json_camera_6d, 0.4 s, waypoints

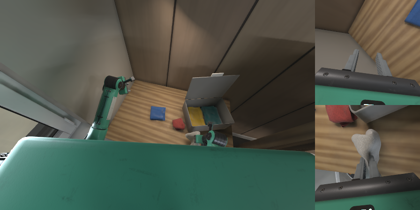R 273 245 725, -12 35 93, 99 14 8, 9. L -220 -131 784, 11 -5 99, 19 98 3, 42. Base. Head 3 58. Camera 1702, 0 -53 -85
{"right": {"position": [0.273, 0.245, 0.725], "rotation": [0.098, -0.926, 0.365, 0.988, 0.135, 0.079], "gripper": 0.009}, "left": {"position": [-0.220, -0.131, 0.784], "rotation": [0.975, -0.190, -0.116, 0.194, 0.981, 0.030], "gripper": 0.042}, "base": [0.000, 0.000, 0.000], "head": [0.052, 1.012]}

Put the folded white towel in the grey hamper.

{"right": {"position": [0.310, 0.104, 0.670], "rotation": [0.007, -0.987, 0.160, 1.000, 0.009, 0.008], "gripper": 0.005}, "left": {"position": [-0.220, -0.131, 0.784], "rotation": [0.975, -0.190, -0.116, 0.194, 0.981, 0.030], "gripper": 0.042}, "base": [0.000, 0.000, 0.000], "head": [0.050, 1.011]}
